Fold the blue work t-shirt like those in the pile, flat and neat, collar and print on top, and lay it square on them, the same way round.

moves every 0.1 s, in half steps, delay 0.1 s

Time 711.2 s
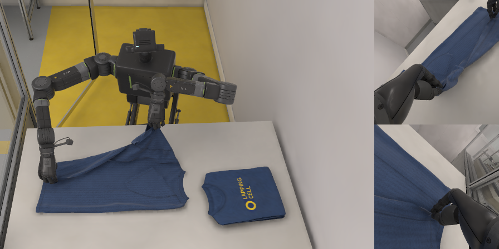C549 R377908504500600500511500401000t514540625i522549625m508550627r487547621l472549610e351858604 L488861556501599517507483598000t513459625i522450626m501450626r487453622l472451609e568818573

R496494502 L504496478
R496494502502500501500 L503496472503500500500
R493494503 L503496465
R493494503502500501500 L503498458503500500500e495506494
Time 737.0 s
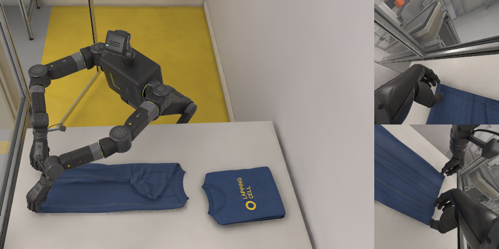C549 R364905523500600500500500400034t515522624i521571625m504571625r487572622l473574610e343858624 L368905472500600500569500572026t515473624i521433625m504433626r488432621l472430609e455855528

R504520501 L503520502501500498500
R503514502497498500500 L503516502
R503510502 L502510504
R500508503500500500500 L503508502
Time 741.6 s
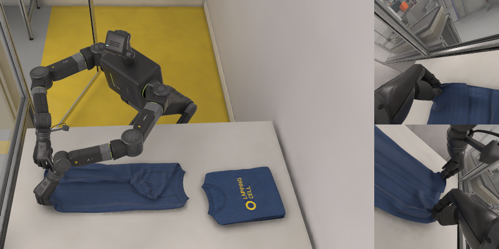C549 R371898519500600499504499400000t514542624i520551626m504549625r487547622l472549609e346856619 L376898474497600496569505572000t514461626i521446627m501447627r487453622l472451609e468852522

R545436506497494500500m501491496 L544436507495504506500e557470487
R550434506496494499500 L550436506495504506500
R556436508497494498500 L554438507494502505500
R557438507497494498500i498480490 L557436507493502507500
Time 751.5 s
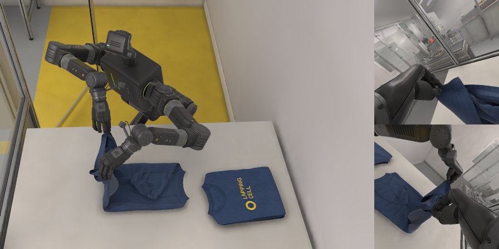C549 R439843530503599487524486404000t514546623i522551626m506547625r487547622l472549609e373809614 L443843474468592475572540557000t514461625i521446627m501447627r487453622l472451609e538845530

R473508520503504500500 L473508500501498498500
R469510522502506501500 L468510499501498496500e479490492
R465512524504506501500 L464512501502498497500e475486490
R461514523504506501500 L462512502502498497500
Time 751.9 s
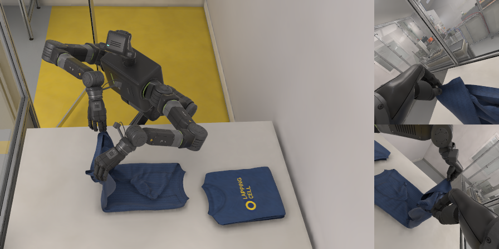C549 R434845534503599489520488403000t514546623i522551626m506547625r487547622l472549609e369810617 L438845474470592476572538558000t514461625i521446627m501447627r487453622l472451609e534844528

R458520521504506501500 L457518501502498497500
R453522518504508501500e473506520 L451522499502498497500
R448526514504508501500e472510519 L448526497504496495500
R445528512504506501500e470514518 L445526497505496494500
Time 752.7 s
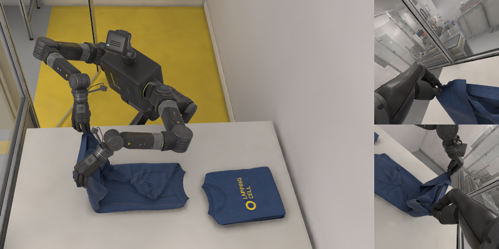C549 R413856539501600494512494401000t514546623i522551626m506547625r487547622l472549609e356814625 L418856472478595480572530563000t514461626i521446627m501447627r487453622l472451609e518841521

R440544501502504501500 L437544499507498493500
R437548501502506501500 L437546499507496493500
R438548500504506501500 L437548499505496494500
R438550500504506501500e477528511 L440548498506496492500e434502496
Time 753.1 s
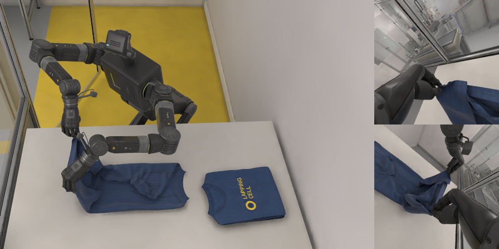C549 R401865539500600496509496400000t514546623i522552626m506547625r487547622l472549609e350820628 L406865471483597485572523566000t514461626i521446627m501447627r487453622l472451609e505841519

R441550499503506500500e478526514 L442548498506496492500
R444548499503506500500 L442546498505496494500
R447548498 L444548499505498494500
R450546498502504501500 L447546498506498495500
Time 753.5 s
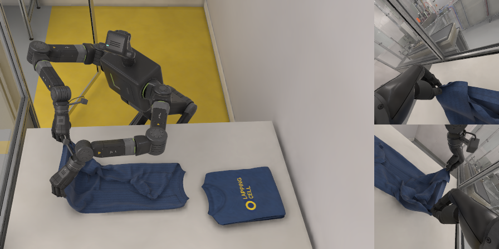C549 R389876538500600499505499400000t514546623i523552626m506547625r487547622l472549609e345826630 L394876471489599489571516569000t514461626i521446627m501447627r487453622l472451609e491843518

R451546499503504502500 L451548499506498495500
R454548499504504501500 L453548500504498495500
R455546497503504500500 L456548500504498495500
R457544498503504500500 L457546498504498495500
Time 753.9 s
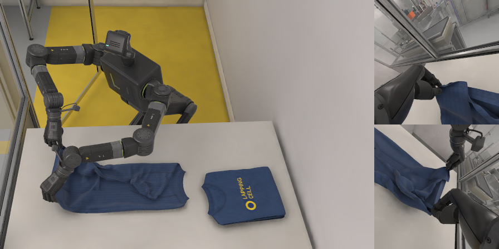C549 R379886537500600502502502400000t515547623i523552626m506547625r487547622l472549609e342832631 L384886470493599493571510570000t514461626i521446627m501447627r487453622l472451609e479846519

R461542499503504500500e494518501 L461542499504498495500
R467540498503504500500e497518498 L466538500504498495500
R472534497502504501500 L470536501502498497500
R474532498502504501500 L473534500502498497500
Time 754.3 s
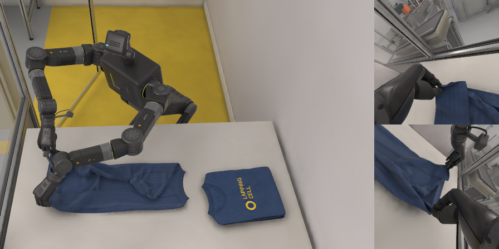C549 R371895537501600504500504400000t515547623i523552626m506548625r487547622l472549609e341836632 L376895469497600496570505571000t514461626i521446627m501447627r487453622l472451609e467850522

R477528498502502501500 L476530500502498497500
R480524498502502501500 L480524500
R484520498 L484520501501500498500
R488516499500502500500 L487516501501500498500
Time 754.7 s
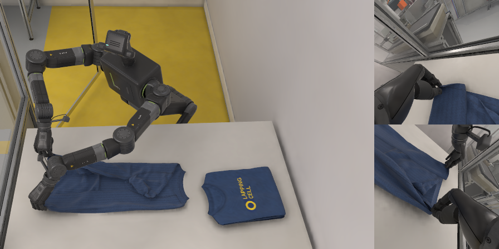C549 R366901536500600506498506400000t515547623i523552626m506548625r487547622l472549609e340840631 L371902469499600498569502572000t514461626i521446627m501447627r487453622l472451609e457854526

R490512500500502500500 L490514503
R492510501 L495510504501498498500
L498504503
hold
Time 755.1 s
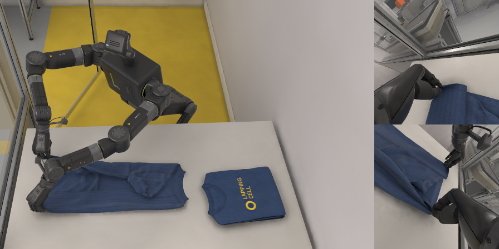C549 R364904535500600506497506400000t515547623i523552626m506548625r487547622l472549609e340842631 L369905469500600499569501572000t514461626i521446627m501447627r487453622l472451609e452856530

hold
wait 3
R502498501 L503496502
R503498500 L505496504
hold
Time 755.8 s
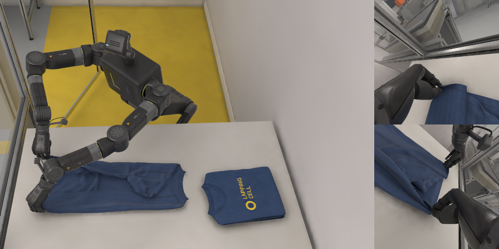C549 R364905535500600506497506400000t515547623i523552626m506548625r487547622l472549609e340843631 L368906469500600499569500573000t514461626i521446627m501447627r487453622l472451609e451856530

hold
hold
R502500501501500498500
R500506500
R500510500
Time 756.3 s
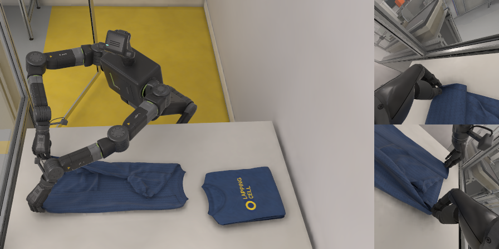C549 R364905535500600506497506400000t515547623i523552626m506548625r487547622l472549609e340843631 L368905469500600499569500573000t514461626i521446627m501447627r487453622l472451609e452856530

R498512499502500501500
R500512500
R500510500
hold
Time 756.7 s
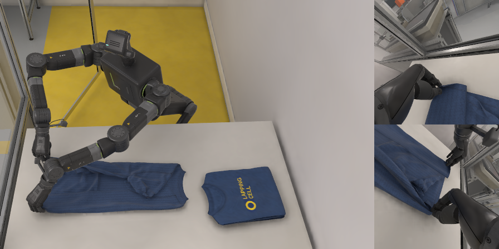C549 R364907535500600507497507400000t515547623i523552626m506548625r487547622l472549609e340844630 L368905469500600499569500573000t514461626i521446627m501447627r487453622l472451609e452856530

hold
R500498503
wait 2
R502496501500502500500t504525486i497481491m499494496r500501500l500502501
R502494501t502508495i498496498m499504499r500507500l499507501
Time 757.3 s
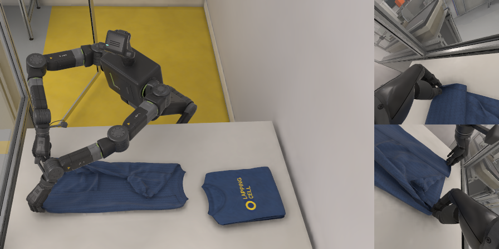C549 R364908535500600507497507400000t515547623i522552626m505548625r487547622l472549609e340845630 L368905469500600499569500573000t514461626i521446627m501447627r487453622l472451609e452856530

R502492501500502500500t501486501i499509500m499514501r500517500l499516501
R500490503500504500500t501480502i500514500m500517501r500518500l500516500
R500488503t502477502i499515499r501512500l501510499
R502484501497504500500t501488500i500511498m500508500r501506500l501506499
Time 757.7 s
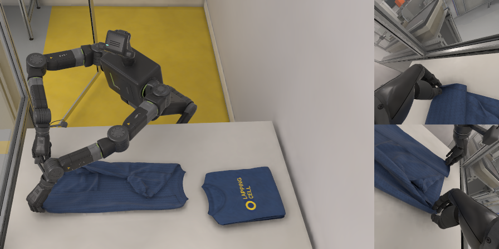C549 R364907535501600508495508400015t515532624i521563626m504562625r487565622l471565610e340844630 L368905469500600499569500573000t514461626i521446627m501447627r487453622l472451609e452856530

R502478501497508500500t500497500i500506498r500502500
R500474500497510500500i500500499e505480496
R501468498497514500500i500497501
R504466498497516500500t500501500 L503496502
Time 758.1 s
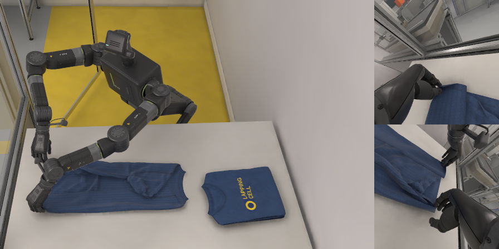C549 R364903534501600506490506401028t515526624i521570624m504567625r487568622l472569609e340842630 L368905469500600499569500572000t514461626i521446627m501447627r487453622l472451609e452856530

R505468496496520502500
R505476496496522502500i500499500
R506484495497526500500
R510490493497528500500
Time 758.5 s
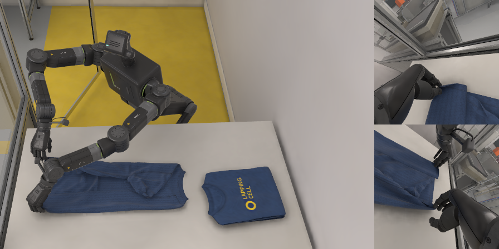C549 R364898533501600503476504403027t515526624i521568625m504567625r487568622l472569609e342837629 L369905469500600499569500573000t514461626i521446627m501447627r487453622l472451609e452856530

R517492487499528502500
R521492485499528502500
R525492483499528502500
R527494483499530502500e535486461
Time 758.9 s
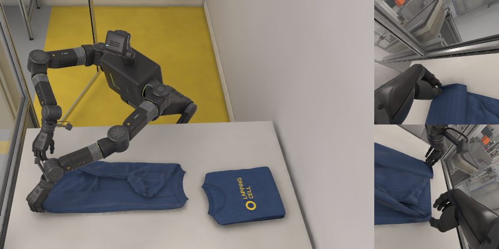C549 R367897530501600502457503410026t515526624i521568625m504567625r487568622l472569609e345835625 L369905469500600499569500573000t514461626i521446627m501447627r487453622l472451609e452856530

R532494479499530502500
R535494476499530502500
R539496474499528502500
R541496471499528502500
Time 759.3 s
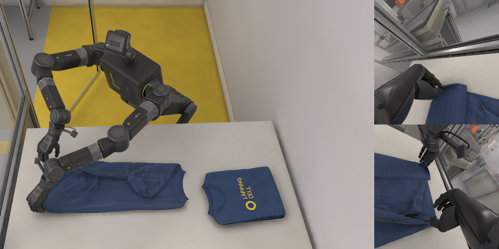C549 R374896526501600501439501421026t515526624i521568625m504567625r487568622l472569609e353832617 L369905469500600499569500573000t514461626i521446627m501447627r487453622l472451609e452856530

R544496470497528500500
R541496471497528500500
R528496481499518502500
hold
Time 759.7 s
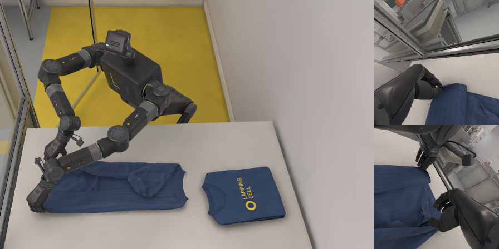C549 R382896519500600500425500433026t515526624i521568625m504568625r487568622l472569609e363833607 L369905469500600499569500573000t514461626i521446627m501447627r487453622l472451609e452856530

R500498503
hold
hold
hold
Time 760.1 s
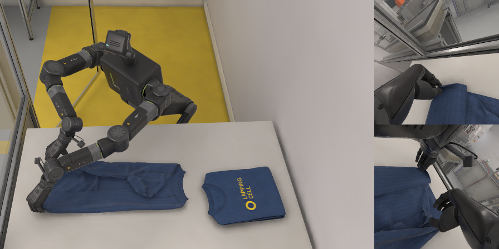C549 R382896519500600500425500434026t515526624i521568625m504568625r487568622l472569609e366833606 L369905469500600499569500573000t514461626i521446627m501447627r487453622l472451609e452856530

R500502503500504500500e498518496
R500506503500508500500e500522493
R500514503498512499500e503526490
R502518501498516499500e507530487
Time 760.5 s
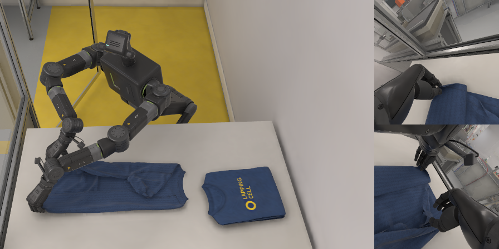C549 R382897519500600500422500437026t515526624i521568625m504568625r487568622l472569609e365835605 L369905469500600499569500572000t514461626i521446627m501447627r487453622l472451609e452856530

R503524502500518500500e509540484
R503526502500520500500e513542482
R503526502500520500500e515538483
R502522501500520500500e515534486
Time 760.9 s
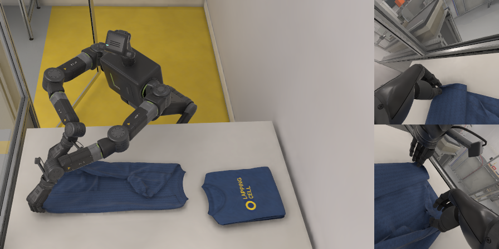C549 R383902519500600500415500448026t515526624i521568625m504568625r487568622l472569609e367842603 L369905469500600499569500573000t514461626i521446627m501447627r487453622l472451609e452856530

R500520503500516500500e512534487
R500516503500514500500e510530490
R500512503500510500500e507526493
R500506503500508500500e506522495
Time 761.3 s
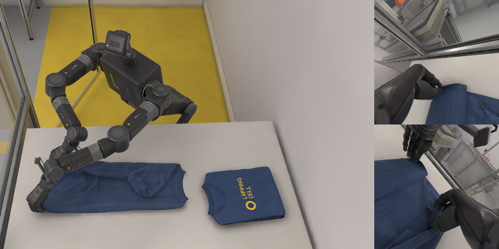C549 R383906519501600500410501457026t515526624i521568625m504568625r487568622l472569609e369848600 L369905469500600499569500572000t514461626i521446627m501447627r487453622l472451609e452856530

R500502503
hold
hold
Rt500503500i500497500m500498500r500497500l500497500
R500498503t500505500i500495500m500496500r500494500l500495500
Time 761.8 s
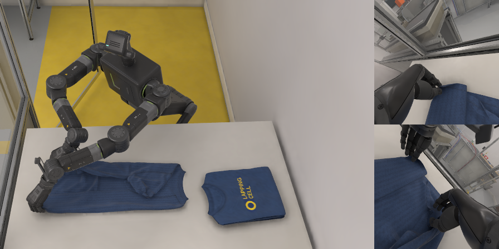C549 R383907519501600500409501459026t515526624i521568625m504567625r487568622l472569609e370851600 L369905469500600499569500573000t514461626i521446627m501447627r487453622l472451609e452856530

Ri500495500m500496500
R500498503t500504500i500495500m500496500r500494500l501495500
Rt500504500i500495500m500496500r500494500l501495500
Rt500504500i500495500m500495500r500494500l500495500
